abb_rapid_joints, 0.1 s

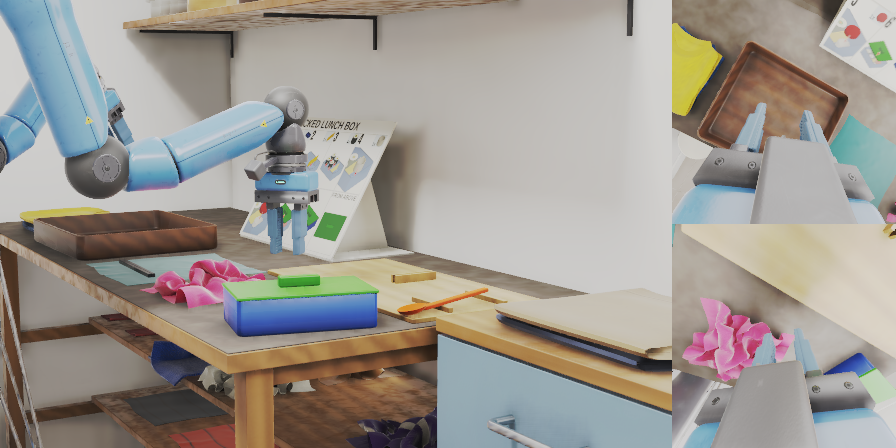R joints 6 11 100 0 -111 -41, 492 -257 77, 0 0 -100, 58 -81 0, 29. L joints 29 5 128 7 -102 -10, 480 402 215, 51 14 -85, 26 -97 0, 50. Torso joints 687. Base. Camera -421 -1776 344, 55 83 -13, 83 -55 -1
T_ROB_R: MoveAbsJ [5.8,10.8,100.2,0.1,-111.0,-41.3], vmax, fine, tool0;
T_ROB_R: g_MoveTo 29.3;
T_ROB_L: MoveAbsJ [28.6,5.1,128.4,7.2,-102.0,-10.1], vmax, fine, tool0;
T_ROB_L: g_MoveTo 50.5;
Set_torso [686.6];
Set_base [0.0,0.0,0.0];

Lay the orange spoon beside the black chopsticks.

T_ROB_R: MoveAbsJ [11.2,14.1,95.7,0.1,-109.9,-40.6], vmax, fine, tool0;
T_ROB_R: g_MoveTo 32.3;
Set_base [0.0,-0.1,0.0];
